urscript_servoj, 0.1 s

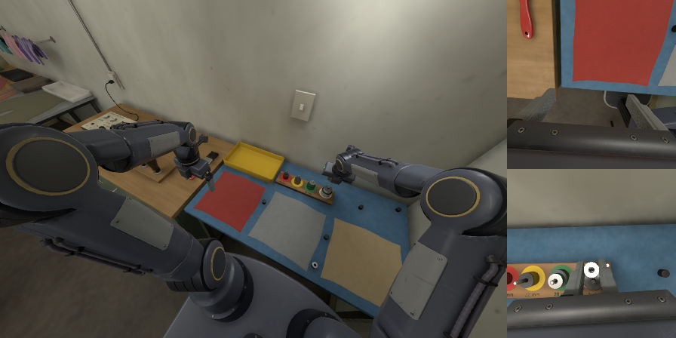R joints -21 49 -4 84 -39 35 41, 616 -58 942, 42 2 -91, 6 -100 0, 21. L joints 25 -7 -4 117 -21 61 -20, 282 396 1027, 0 0 -100, 0 -100 0, 110. Torso joints 530. Base. Camera 41 37 1540, 58 31 -76, 47 -88 0
servoj([-0.3664, 0.8507, -0.0769, 1.4596, -0.6768, 0.6039, 0.7084]) # right
rq_move(207) # right
servoj([0.4282, -0.1169, -0.0764, 2.0457, -0.3598, 1.0667, -0.3528]) # left
rq_move(0) # left
set_torso([0.530])
set_base([0.000, 0.000, 0.0000])

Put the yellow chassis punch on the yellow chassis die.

servoj([-0.4584, 0.8853, -0.0914, 1.4440, -0.6752, 0.6260, 0.7835]) # right
rq_move(255) # right
set_base([0.000, 0.000, 0.0006])
